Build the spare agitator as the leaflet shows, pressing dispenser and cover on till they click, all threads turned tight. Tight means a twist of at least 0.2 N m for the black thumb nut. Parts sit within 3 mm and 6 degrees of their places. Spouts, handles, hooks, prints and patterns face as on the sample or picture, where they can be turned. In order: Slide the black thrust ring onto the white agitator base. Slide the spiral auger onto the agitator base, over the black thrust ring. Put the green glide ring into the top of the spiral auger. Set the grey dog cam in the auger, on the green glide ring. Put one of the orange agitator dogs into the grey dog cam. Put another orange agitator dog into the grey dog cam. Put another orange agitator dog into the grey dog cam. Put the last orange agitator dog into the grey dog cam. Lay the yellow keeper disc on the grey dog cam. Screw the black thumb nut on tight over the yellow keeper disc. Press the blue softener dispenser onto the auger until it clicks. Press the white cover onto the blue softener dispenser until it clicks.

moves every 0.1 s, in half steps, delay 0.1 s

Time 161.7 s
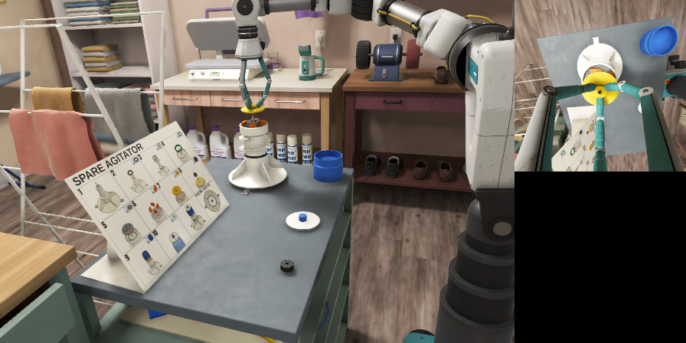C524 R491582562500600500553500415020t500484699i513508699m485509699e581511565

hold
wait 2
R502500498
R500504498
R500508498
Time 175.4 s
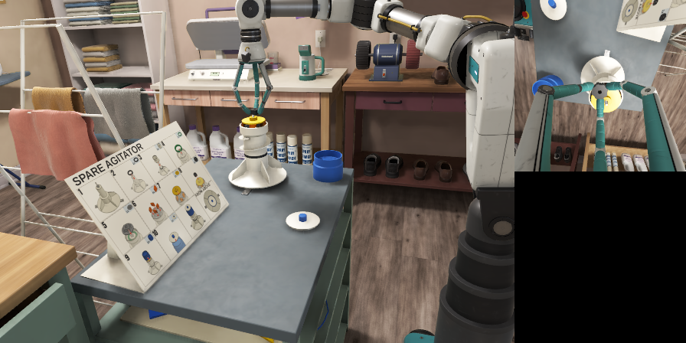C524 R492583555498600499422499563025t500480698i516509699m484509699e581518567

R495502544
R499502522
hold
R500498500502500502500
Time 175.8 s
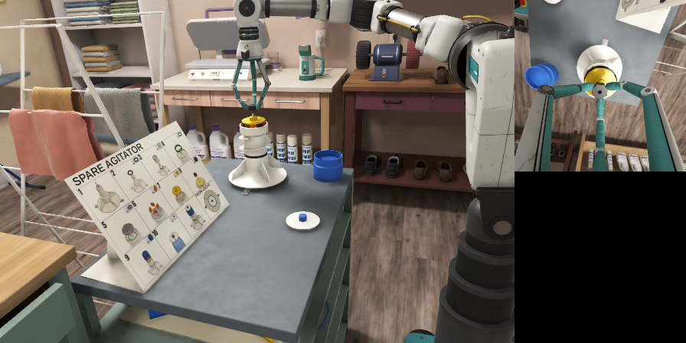C524 R491583562498600499421499561025t500480698i516509699m484509699e581518567

hold
hold
hold
hold
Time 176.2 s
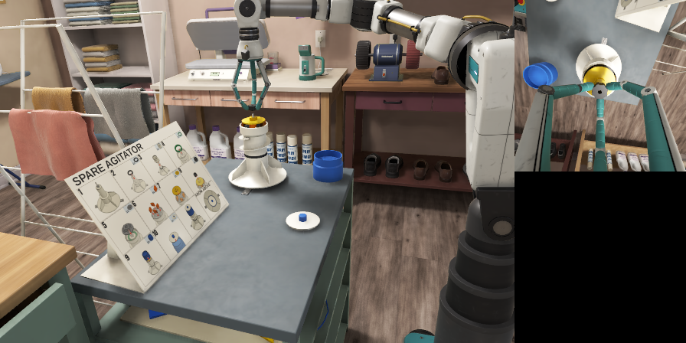C524 R490583563498600500421498561025t500480698i516509699m484509699e582518568

R502496496
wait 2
R502498494
R500502494m521489491
R500504494502500498500
R500508496
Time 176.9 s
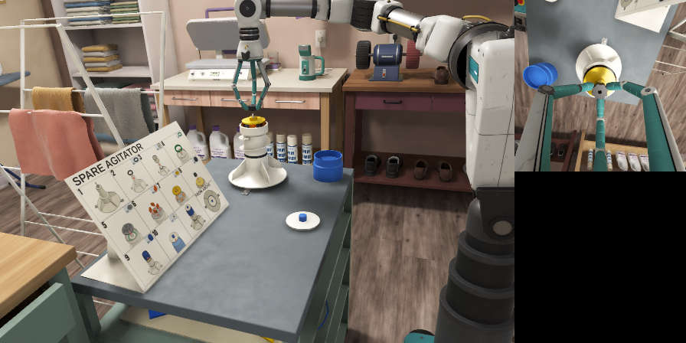C524 R490584562498600500421498561025t500480698i516509699m485510699e582519568

R502508496
R502510496
R502510496
R502510498i478489491m520488492
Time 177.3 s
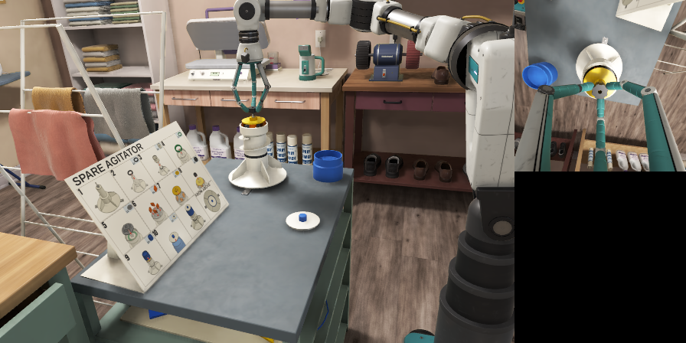C524 R491585562498600501421498561025t500480698i516509699m485510699e581519567

R500510498
R502508498
R502506496
R502502496
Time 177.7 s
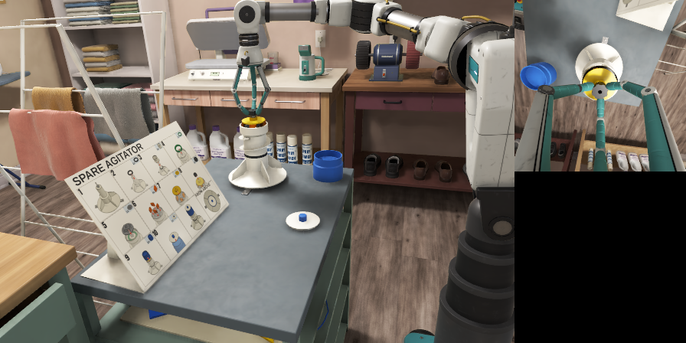C524 R490587562498600501421498561025t500480698i516510699m485510699e581520568

hold
R502498498
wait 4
R502498496
R502498496500506500500t500516495i475486489m523485490
R502498496500546502500t500519494i471484487m527483488
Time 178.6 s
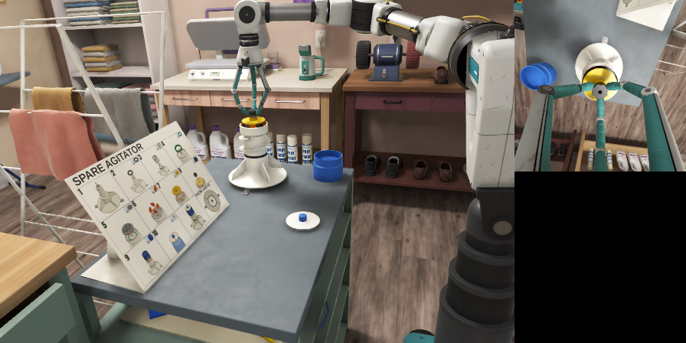C524 R490587562498600501421498562025t500480698i516510699m485510699e581520568

R502498496498590502500t500520493i470484486m528483487
R502498496498626502500
R502498496498642500500
R502498496498646500500e498494498
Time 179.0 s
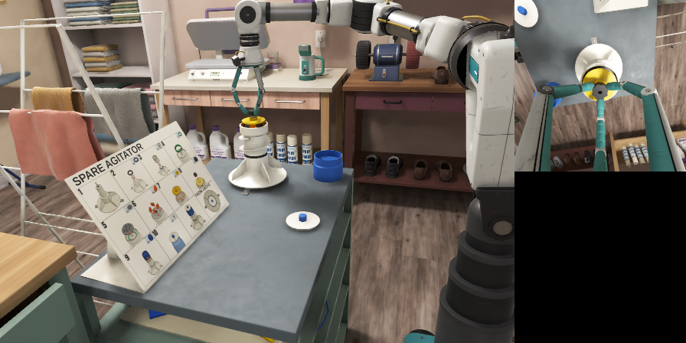C524 R490588562498600501458499591025t500481698i516510699m485510699e582520568

R502498496498648502500
R502498496496648502500
R502498496496650502500
R500498496496650502500e500496498
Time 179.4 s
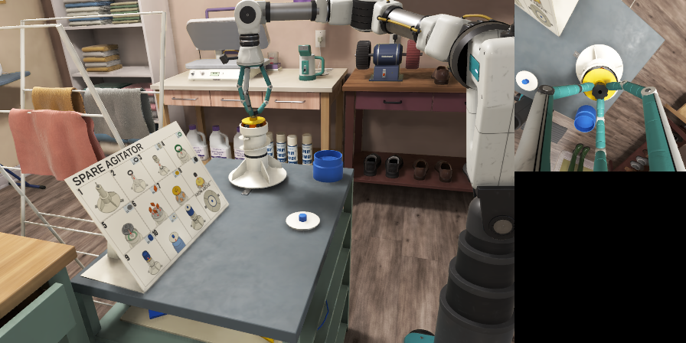C524 R491588562498600500547500588025t500481698i516510699m485510699e582519568

R500498496498650502500
R500498496498648502500
R500498496498648502500
R500498496496648502500e498496498
